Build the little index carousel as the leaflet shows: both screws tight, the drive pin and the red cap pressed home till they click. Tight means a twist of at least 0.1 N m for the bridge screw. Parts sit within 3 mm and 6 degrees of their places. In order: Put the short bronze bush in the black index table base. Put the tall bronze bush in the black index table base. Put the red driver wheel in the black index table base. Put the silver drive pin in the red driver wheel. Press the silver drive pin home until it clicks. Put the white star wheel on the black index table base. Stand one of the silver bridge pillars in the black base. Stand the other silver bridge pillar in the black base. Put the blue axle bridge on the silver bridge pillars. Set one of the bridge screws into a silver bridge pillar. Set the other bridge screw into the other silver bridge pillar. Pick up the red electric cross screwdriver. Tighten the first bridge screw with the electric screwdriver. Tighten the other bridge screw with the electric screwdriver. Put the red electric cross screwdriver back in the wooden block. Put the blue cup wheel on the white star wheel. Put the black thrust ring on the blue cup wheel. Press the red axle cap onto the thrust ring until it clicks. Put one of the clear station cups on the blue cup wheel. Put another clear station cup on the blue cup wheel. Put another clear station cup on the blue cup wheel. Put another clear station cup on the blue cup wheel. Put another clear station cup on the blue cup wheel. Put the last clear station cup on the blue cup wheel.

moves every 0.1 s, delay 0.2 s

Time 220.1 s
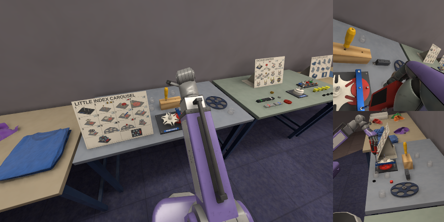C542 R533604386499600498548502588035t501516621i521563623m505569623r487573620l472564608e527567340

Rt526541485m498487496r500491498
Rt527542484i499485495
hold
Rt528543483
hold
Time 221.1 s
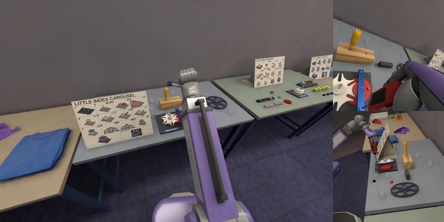C542 R532604386499600498538502592036t507516622i521565623m505570623r486571620l472564608e529567339

R500495499500491500500
R500495499500490500500
R499495499500490500500t518541483i498477493
R499495499500490500500
R499495498500490500500
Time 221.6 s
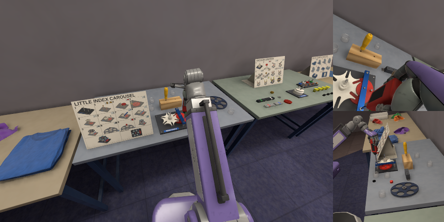C542 R532603386500600498518502598036t516517622i522568623m504570623r486568620l472564608e533567338

R499495498500490500500t511539484r501497499
R500495498500490500500
R500495498500490500500
R500495498500490500500t505538484i499473492
R500495497500489501500t502538485r501500500
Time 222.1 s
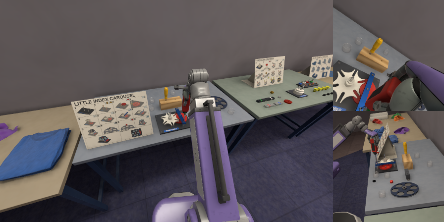C542 R529605383501600498497502600035t524518622i521569623m504568623r486565619l472564608e534568336

R500495497500489501500t500537485i500474492m501490496r501498500
R500495498500493500500t498537485
R501498499499497500500t495536486i502474493r501498500
Rt494536486r500498500
hold
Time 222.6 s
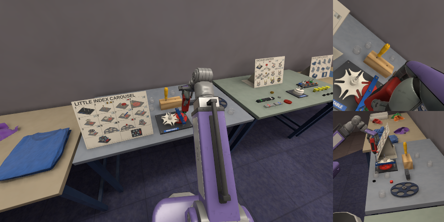C542 R531602385501600499480502598033t527519622i518569623m504566622r488563619l472564608e541566338

Rt494537486r500496499
R501497500
R501491500t494537485
R500483503500501500500
R497475512500503500500
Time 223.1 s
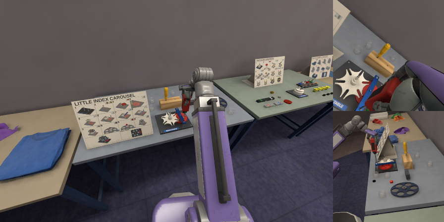C542 R531602385501600498480502598035t522518622i520569623m504567623r487564619l472564608e541566339

R493475525500506500500
R489483539500509500500t497539485i500477493r501494498
R487492547500510500500
R486496551500511500500
R486500549500511500500
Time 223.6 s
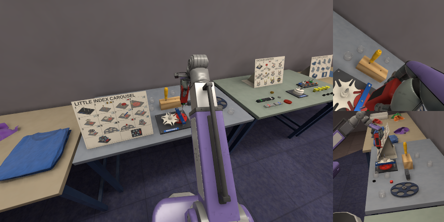C542 R528593397501600497490503599036t517517622i521567623m504567623r487566619l472564608e537556348

R488508541501510500500
R492515530501507500500
R497515515
R500511504501501500500
R501505499
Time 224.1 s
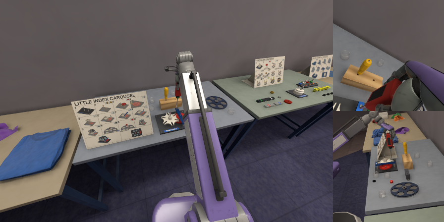C542 R519598416500600496505504600036t516517622i521567623m504568623r487567620l472564608e525558368

hold
hold
hold
R501499499501500500500
R502499500502500499500
R502501501502500498500
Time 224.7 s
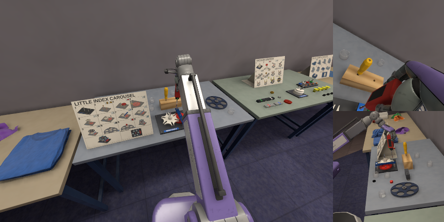C542 R522599419500600497506503600036t516517622i521567623m504568623r487567620l472564608e527560370

R502501501
R502501500
hold
R501498499
hold
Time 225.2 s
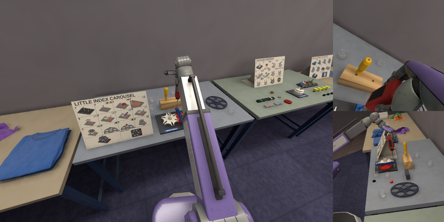C542 R523601420502600499506501600036t516517622i521567623m504568623r487567620l472564608e527562370

hold
R502500499
R502502499
R502501499t499539485m501489496r501491497
hold
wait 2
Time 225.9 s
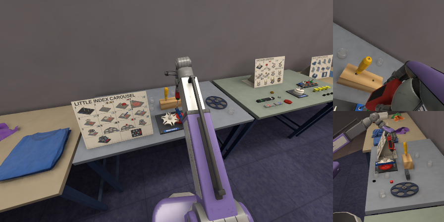C542 R523602420502600499506501600036t516517622i521567623m504568623r487567620l472564608e527563370

R501499499
R501501499
R501503499500501499500
R501504499
R501504500
